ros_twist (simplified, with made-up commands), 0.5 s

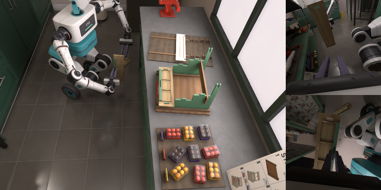R 385 -51 500, -33 94 -7, -94 -33 1, 14. L 344 196 455, 21 -84 -50, -98 -17 -12, 31. Base. Camera 1090 -1151 1816, -22 57 -79, 91 40 4

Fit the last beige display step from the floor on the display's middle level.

right_twist: {linear: {x: 0.032, y: -0.158, z: 0.077}, angular: {x: -0.58, y: -0.06, z: -0.15}}
right_gripper: {position: 0.000}
left_twist: {linear: {x: -0.088, y: 0.175, z: -0.159}, angular: {x: 0.70, y: 0.04, z: -0.18}}
left_gripper: {position: 0.031}
cmd_vel: {linear: {x: 0.000, y: 0.000}, angular: {z: 0.000}}
